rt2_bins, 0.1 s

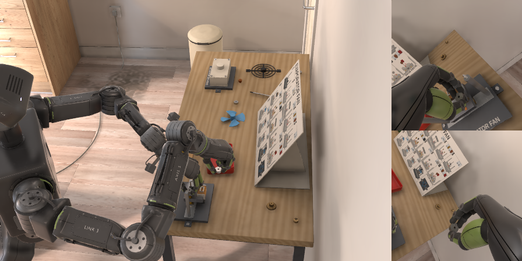R 554 -231 1148, 0 0 -100, 100 9 0, 11, tips 15 35 125, 24 61 125, 6 60 125, -10 43 56, -22 42 51. L 496 -102 956, 0 0 -100, -83 56 0, 10, tips 18 -35 124, 24 -61 125, 6 -59 124, -10 -40 62, -21 -40 56. Base. Camera 193 -1201 2193, 23 72 -65, 93 -35 -7

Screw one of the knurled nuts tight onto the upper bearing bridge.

0 128 127 128 128 128 128 255 128 128 128 128 128 128 128 128 128 128 128 128 128 128 128 127 128 128 129 128 96 255 128 128 128 128 129 128 128 128 128 128 128 127 128 128 128 128 128 128
